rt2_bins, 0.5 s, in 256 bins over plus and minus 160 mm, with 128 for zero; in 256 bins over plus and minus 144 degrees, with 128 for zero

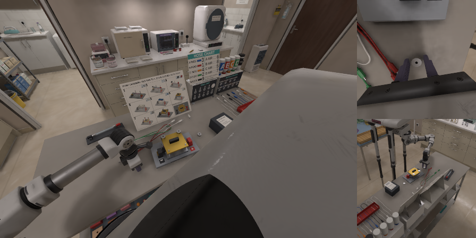R 566 -87 15, 1 0 -100, -99 13 -1, 36. Base. Camera 230 -56 594, 53 -49 -69, -68 -73 0

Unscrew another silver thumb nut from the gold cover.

0 128 126 162 128 128 113 172 128 128 128
